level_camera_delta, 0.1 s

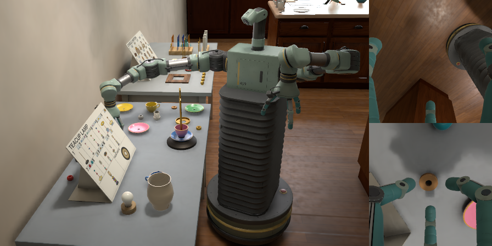R -409 913 1669, 0 100 0, 80 0 60, 51, tips 0 -34 147, 29 16 147, -29 17 147. L 374 633 1243, 0 100 0, -89 0 46, 142, tips 0 82 147, 71 -41 147, -71 -41 147. Base. Camera 1704, -1 47 89, 100 3 0

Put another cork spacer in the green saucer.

R499497496500479500501t500500500i500500500m499501500 L500500500500500500500 B500500500
